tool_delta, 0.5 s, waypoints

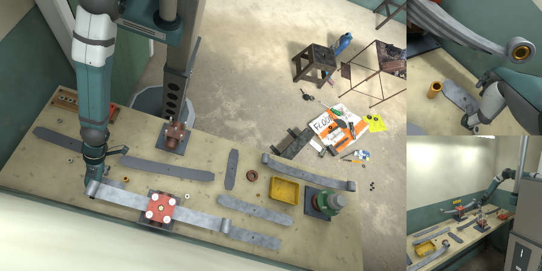R -207 831 120, 4 100 0, -25 1 -97, 31, tips 16 15 108, 16 79 108, 6 44 74. Base. Camera 866, 19 91 37, 98 -21 0

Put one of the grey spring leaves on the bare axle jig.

R504501521500501501501t500499500i500500499m500500500 B500500500
